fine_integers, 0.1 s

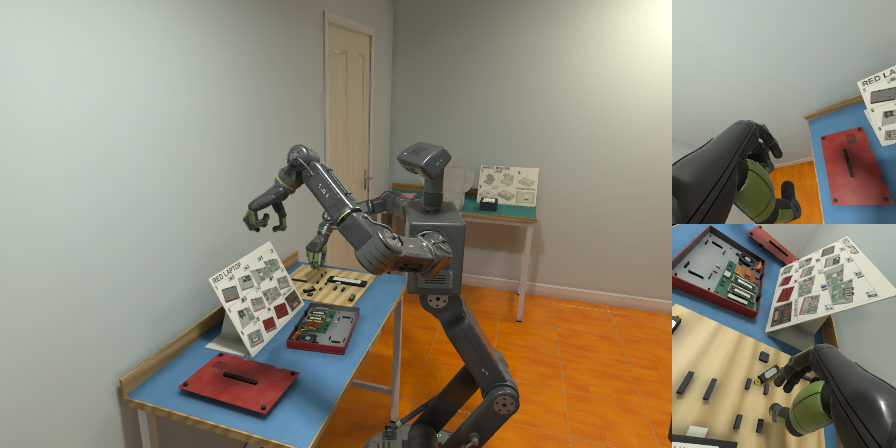R 460 -422 106, 0 -1 -100, 50 87 0, 20, tips 15 29 124, 24 64 125, 6 64 125, -10 40 66, -21 40 59. L 482 356 504, -1 1 -100, -100 -9 1, 18, tips 17 -23 106, 17 -70 108, 6 -43 74, -10 -40 66, -22 -39 60. Base. Camera 176 1491 877, 10 -95 -29, -99 -11 0
45968,-42213,10601,8077,30333,-73,2000,1500,2927,12408,2375,6423,12529,626,6430,12530,-1010,3998,6604,-2120,3956,5935,48171,35600,50443,23142,-21241,-182,1835,1662,-2334,10646,1683,-7024,10764,647,-4315,7397,-991,-3975,6584,-2154,-3862,5965,0,0,0

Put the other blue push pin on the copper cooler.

46013,-47166,9872,8872,30123,-71,1983,1518,2902,12380,2372,6385,12528,625,6415,12491,-1017,3989,6602,-2153,3949,5875,48177,35603,50436,23140,-21236,-189,1885,1653,-2314,10702,1663,-7017,10765,648,-4315,7407,-998,-3996,6569,-2134,-3863,5977,5,3,0
